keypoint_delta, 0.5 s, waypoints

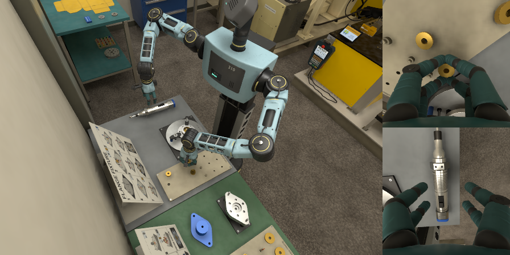R -198 979 918, 0 100 0, -43 0 90, 59, tips 19 -38 131, 19 38 131, -19 37 131, -19 -38 131. L 37 1045 543, 0 100 0, -98 0 21, 0, tips 20 4 130, 19 -8 130, -19 -3 129, -19 3 129. Base. Camera 1079, 4 81 59, 100 -5 0

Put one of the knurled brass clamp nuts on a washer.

R500500500502500496498500504t500500499i500501500m500501500r500499500 L497432586503501486499501514t499491495i500515493m500511494r500489494 B500500500
